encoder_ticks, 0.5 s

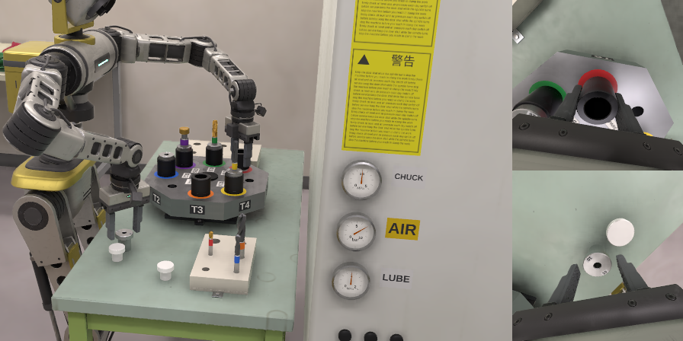R joints 80 75 -119 137 -116 65 -70, 235 -253 51, -7 7 -100, -69 -73 0, 59. L joints 85 33 -98 91 -95 79 -78, 471 136 115, 0 0 -100, 68 -73 0, 50. Torso joints 472. Base. Camera 668 -1637 767, -8 93 -36, 99 10 5
2962,2903,697,3606,732,2788,1252,59,3012,2424,933,3088,970,2951,1159,50,472,0,0,2048

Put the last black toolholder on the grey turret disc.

2959,2899,698,3601,733,2786,1251,33,2987,2416,924,3068,953,2928,1152,40,471,0,0,2048
